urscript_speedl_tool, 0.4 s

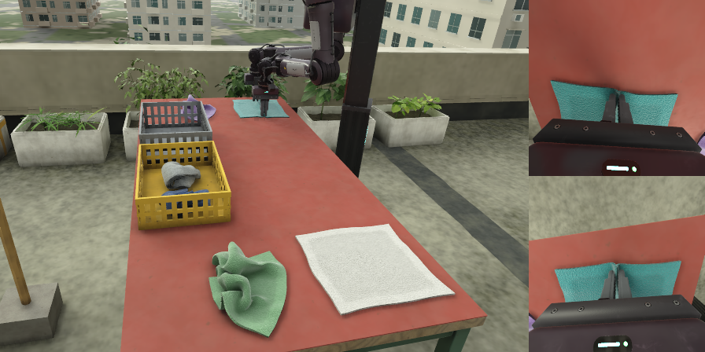R -15 576 1912, 0 100 -3, 98 1 19, 5. L 27 576 1696, -1 100 4, -98 0 -21, 4. Base. Camera 1391, 2 47 88, 100 -5 0

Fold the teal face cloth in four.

speedl(in_tool([-0.002, -0.001, -0.056, -0.01, 0.00, 0.00]), a=5) # right
rq_move(248) # right
speedl(in_tool([-0.004, 0.000, -0.056, 0.00, 0.00, 0.02]), a=5) # left
rq_move(254) # left
set_base([0.000, 0.000, 0.000])
